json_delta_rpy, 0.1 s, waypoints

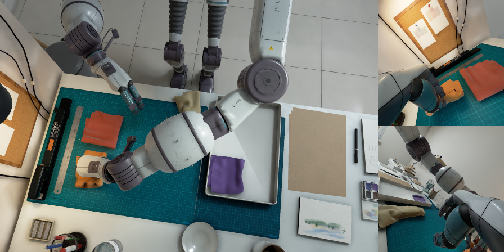R 542 -151 143, 36 35 -87, 62 61 50, 50, tips 21 23 153, 30 93 155, 6 93 155. L 776 -248 60, 1 -14 -99, -5 99 -14, 0, tips 21 -46 154, 29 -65 155, 6 -65 155. Base. Camera 871 78 1038, -29 -3 -96, -14 99 1

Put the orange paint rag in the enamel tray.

{"right": {"position": {"x": 0.4, "y": -0.2, "z": -0.7}, "thumb": {"thumb_x": 0.2, "thumb_y": -0.4, "thumb_z": 0.0}, "index": {"index_x": 0.1, "index_y": 0.1, "index_z": 0.0}, "middle": {"middle_x": 0.1, "middle_y": 0.0, "middle_z": 0.2}}, "left": {"position": {"x": 0.0, "y": 0.0, "z": 20.0}, "rotation": {"roll": -2.0, "pitch": -0.1, "yaw": 0.0}, "thumb": {"thumb_x": 2.3, "thumb_y": -19.6, "thumb_z": -6.9}, "index": {"index_x": -0.1, "index_y": 14.9, "index_z": -5.8}, "middle": {"middle_x": 0.6, "middle_y": 5.5, "middle_z": -2.8}}, "base": {"forward": -0.2, "left": 0.0, "turn_left": 0.0}}
